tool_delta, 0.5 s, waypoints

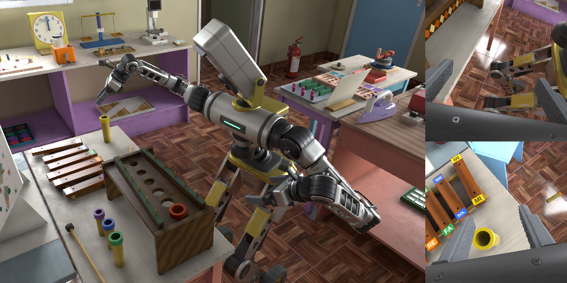R -463 640 1335, -66 74 -11, -16 0 99, 59. L 170 651 775, -60 52 60, 69 -3 72, 110. Base. Camera 1599, 2 53 85, 100 -4 0

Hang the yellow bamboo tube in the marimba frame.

R472460513504500496500 L500500500 B500500500
